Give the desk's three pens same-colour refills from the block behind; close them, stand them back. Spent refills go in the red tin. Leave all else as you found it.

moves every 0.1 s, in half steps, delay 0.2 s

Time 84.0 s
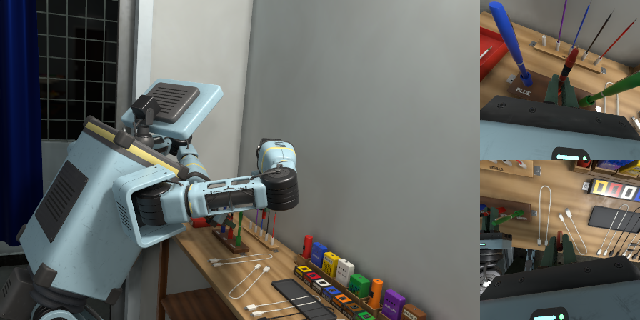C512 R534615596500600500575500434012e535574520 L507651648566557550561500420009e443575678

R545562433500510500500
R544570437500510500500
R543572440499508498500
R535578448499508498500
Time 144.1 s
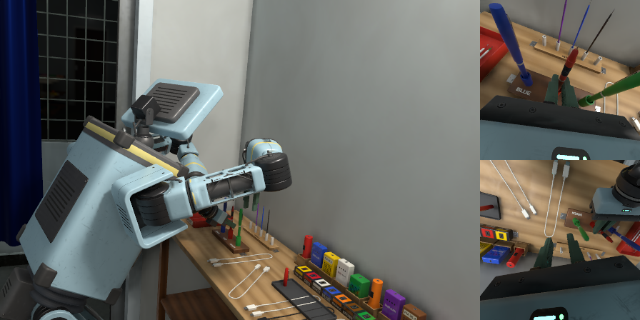C512 R522621616500600502415499553028e531567542 L507651648565557550561500421009e444573676

R549500411500410500500e508516410
R548506415498406501500e503522418
R544516427499404498500e500526429
R537524439499402498500e499526446
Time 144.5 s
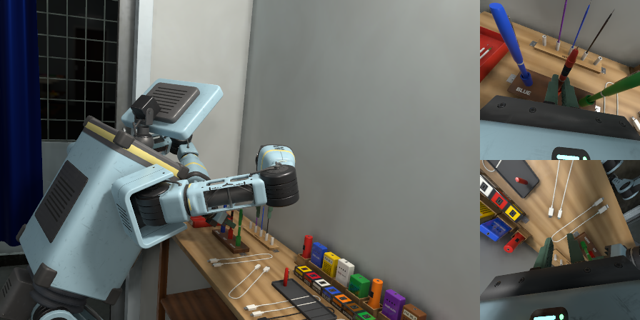C512 R532621598500600501400500498028e534571521 L507651648565557550561500421009e444573677

R534528451499400498500e497524455
R531534456500398500500
R530538458498396501500
R530536460499396498500
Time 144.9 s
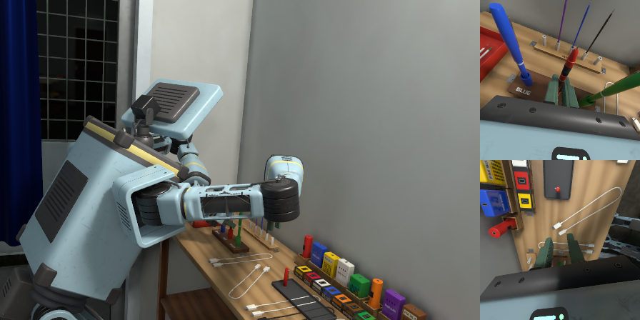C512 R541627583500600501435501424028e534576507 L507651648565557550561500421009e444573676

R528536461499398498500e492518465
R526536459499400498500
R526538461500402500500
R525548466500408500500
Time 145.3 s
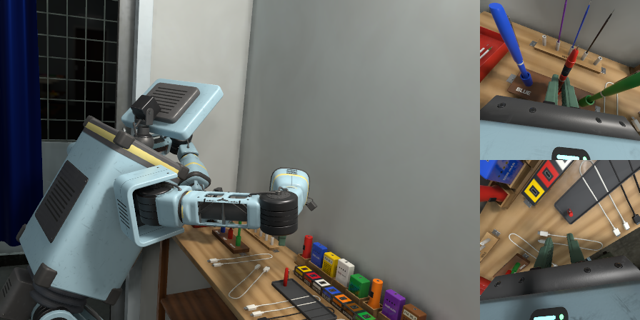C512 R548635574500600500507500400028e533582499 L507651648565557550561500421009e444573677

R523552471499422498500
R513544482498454499500
R505532494
R500516500500498500500
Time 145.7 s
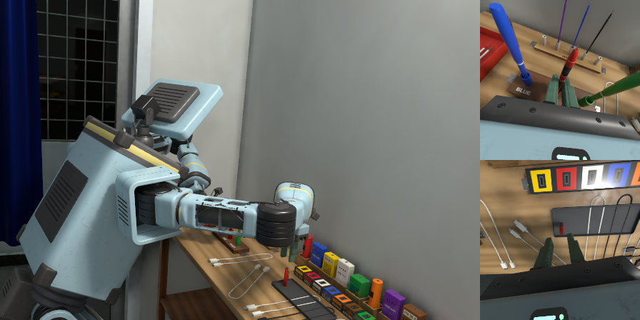C512 R553645567500600500564500423028e531587493 L507651648565557550561500421009e444573676

hold
hold
hold
hold
R500512500e501496502
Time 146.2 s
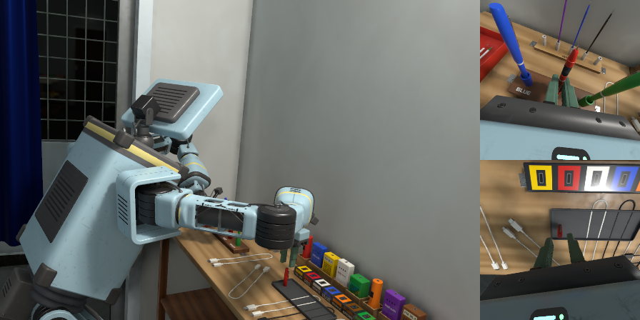C512 R553648566500600500566500425028e531589493 L507651648565557550561500421009e444573676

R500524500
R500538500
R501546502
R501540502
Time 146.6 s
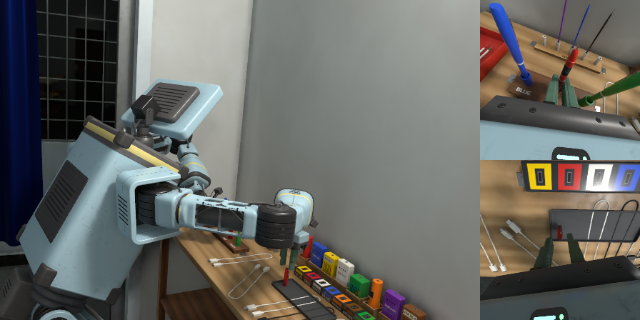C512 R553651566500600500566500425028e531589493 L507651648565557550561500421009e444573676

R500530500
R500516500
hold
hold
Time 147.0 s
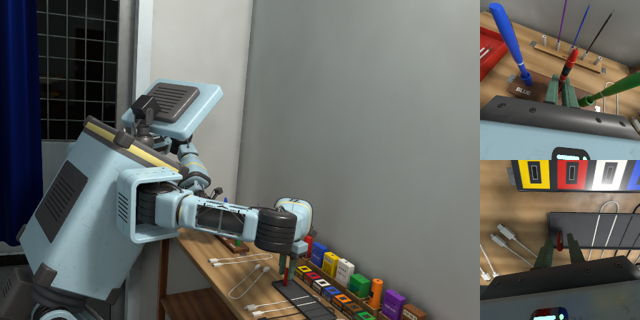C512 R553659566499600500566500425028e531592494 L507651648565557550561500421009e444573676

R500500500500500500472
hold
hold
hold
hold
